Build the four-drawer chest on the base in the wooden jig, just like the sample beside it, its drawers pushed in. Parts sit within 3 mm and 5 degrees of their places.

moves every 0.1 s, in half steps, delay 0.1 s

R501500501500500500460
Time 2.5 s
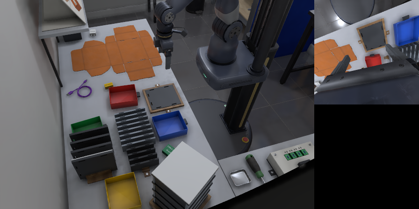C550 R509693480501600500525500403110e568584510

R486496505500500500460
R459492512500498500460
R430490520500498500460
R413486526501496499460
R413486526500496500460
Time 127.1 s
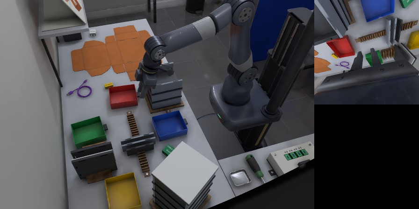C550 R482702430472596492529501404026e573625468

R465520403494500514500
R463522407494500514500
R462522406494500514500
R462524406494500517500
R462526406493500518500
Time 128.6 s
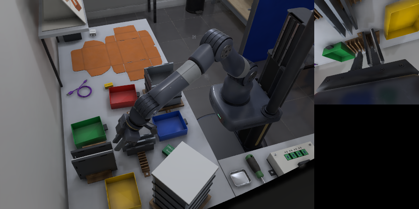C550 R460718380446583484529500404026e554644441

hold
hold
R501496504
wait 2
R503498503
hold
R500500503
R492512500
R483524497
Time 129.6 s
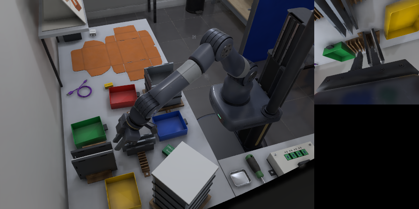C550 R460718380446583484529500404026e554644441

R477536494
R475540494500498503500
R477536497
R484524498
R492512500
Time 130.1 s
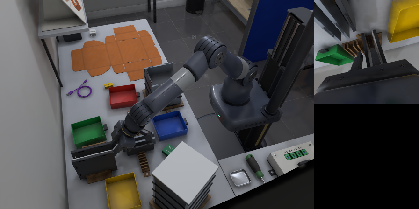C550 R454727378445582484529501404026e548651438

R494506500500500500474
hold
hold
hold
hold
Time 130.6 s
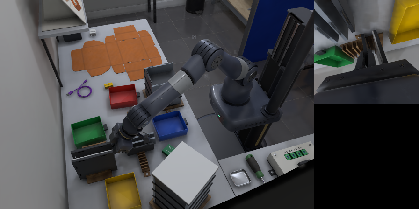C550 R453730378446582484529501404009e547653437

hold
R501494501
R501476501
R503456503
R504448507497500500500
R507452513493500498500
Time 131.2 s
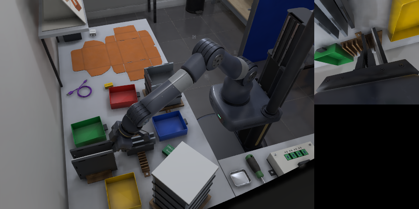C550 R453725378446582484529501404008e547651438

R519452531483500491500
R535450550473500487500
R548448567469500485500
R555450572468500484500
R558454574468502487500
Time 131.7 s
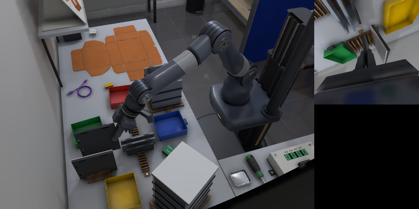C550 R460713388453583469529481406008e555639450

R560460573471502487500
R563464573472502488500
R561466575472502488500
R563468573472502488500
R564470575472500488500
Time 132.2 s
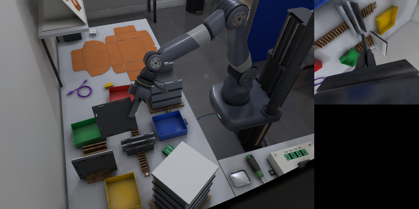C550 R476703407462576447523453415008e570626468

R563474573472500491500
R563476573472502491500
R564476575470502490500
R565478576470502490500
R564480577470502490500
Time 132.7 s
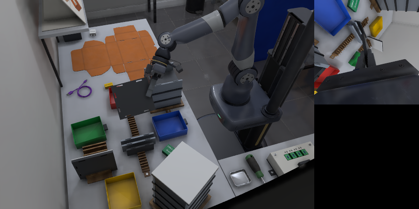C550 R493695427467562429516430431008e586621479

R562482576470500490500
R562486576469500491500
R562488579468502492500
R561492580466502491500
R557498579463500491500
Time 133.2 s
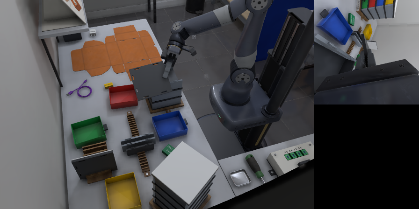C550 R510691447469542414509412454008e596619482

R552506580458500491500
R544516577455500491500
R524524563458500494500
R508532543465500495500
R500534523477500497500
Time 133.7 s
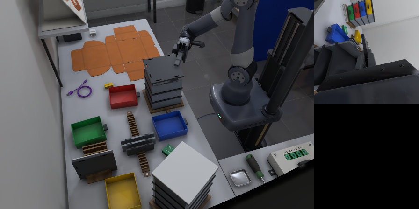C550 R522693467469509405502401490008e583622494

R500528508
R500522500497498500500
R500518500
hold
hold
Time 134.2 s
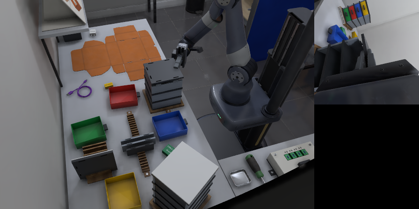C550 R521700470470499405501400501008e573627503

hold
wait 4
R500500497
hold
hold
R500500500
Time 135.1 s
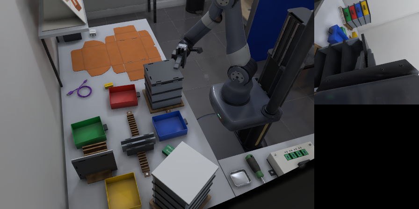C550 R521700470470499405501400500008e572627503

hold
R500500500
R500502500
R500504500
R500504500
R500504500
R501506499
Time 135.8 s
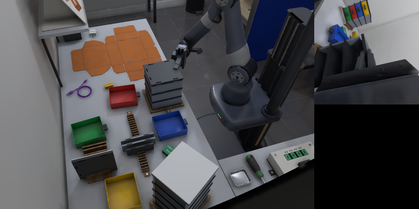C550 R521701470470499405501400500008e571628503

R501506499
R501506501
R501506501
R500504500
hold
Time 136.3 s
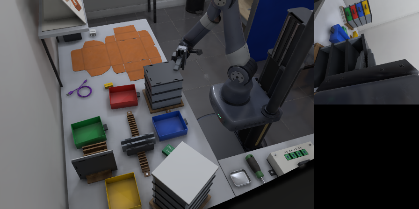C550 R521703470470499405501400501008e570628504

hold
hold
hold
R500502500500502500517
hold
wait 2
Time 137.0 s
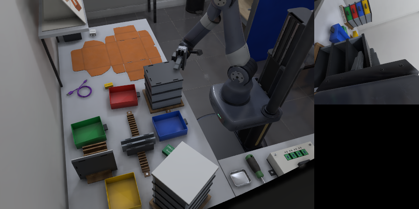C550 R521703470469499405501400501025e570628504

R510500510
R524500530
R530496540500498500490
R531492537501498499500
R526482524507494499500
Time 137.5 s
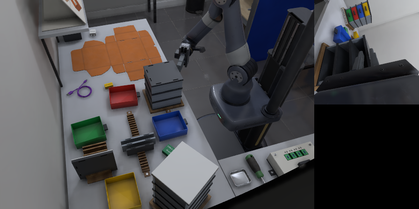C550 R526703476470499405500400500016e572628507

R525462509514488497500
R516454488523486498500
R502458467528484498500
R481466446533482499500
R463478427537482501500
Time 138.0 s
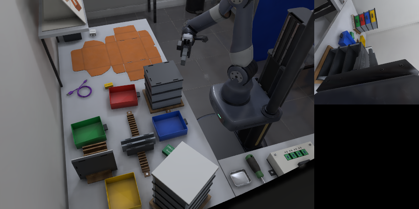C550 R529694474481518404499402481015e584622496

R452486413540482501500
R445496409540484501500
R442506411538486502500
R441512413537488503500
R439516414537488503500
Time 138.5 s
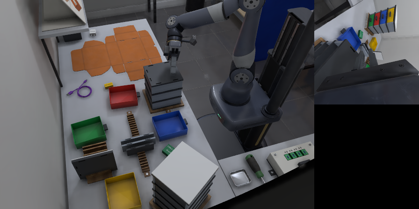C550 R516692451495552415506415448015e590620484

R438522413537488503500
R439528417537490503500
R440532418537490503500
R440538418537490503500
R442542423537490503500
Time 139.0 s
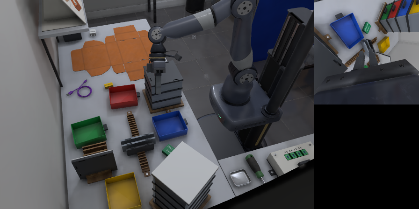C550 R500699428502578437515438423015e578622478

R445544428538490505500
R447548431538492505500
R452556436540492506500
R454564438541492505500
R461568448542492503500
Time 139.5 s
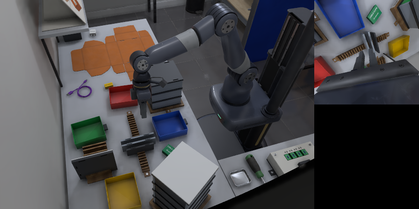C550 R485712409502595470524471408015e559632463

R468572458542494503500
R479568470535496505500
R492554486520498503500
R499536499507498502500
R499518501
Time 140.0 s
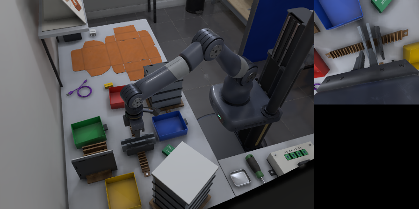C550 R479729401501600499529499404015e547647446

R501508501501500501500
hold
R501498501500500500500
hold
hold
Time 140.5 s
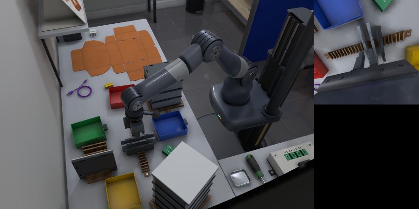C550 R479731401501600500529500404015e546648445

hold
hold
R503496503
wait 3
R501516504
R501532504
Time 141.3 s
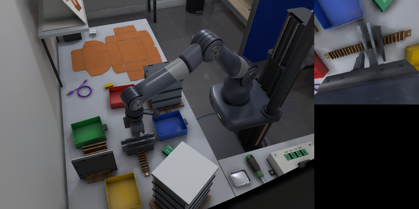C550 R479731401501600500529500404015e546648445

R503536503
R503528503
R501518501
R501512501
hold
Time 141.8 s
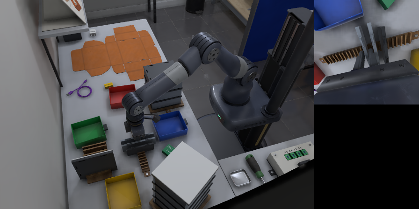C550 R479739401501600500529500404015e545650444

hold
R501498501500500500484
hold
hold
hold
